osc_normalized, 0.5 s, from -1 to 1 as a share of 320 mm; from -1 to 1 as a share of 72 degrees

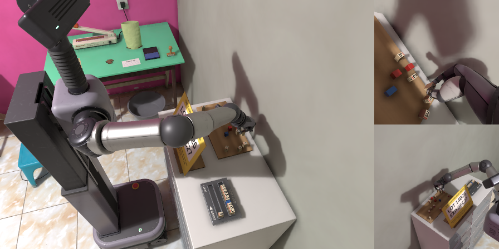R 635 -90 76, 0 0 -100, 98 18 0, 4, tips 13 27 104, 13 50 105, 5 37 56, -8 34 50. Base. Camera 264 -672 899, 14 63 -76, 97 -23 -2

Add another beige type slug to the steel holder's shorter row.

[-0.149, -0.211, 0.035, -0.001, 0.000, -0.619, 1.00, 0.000, 0.000, 0.000, 0.000, 0.000, 0.000, 0.000, 0.004, -0.008, 0.000, 0.003, -0.003, 0.000, 0.000, 0.000]
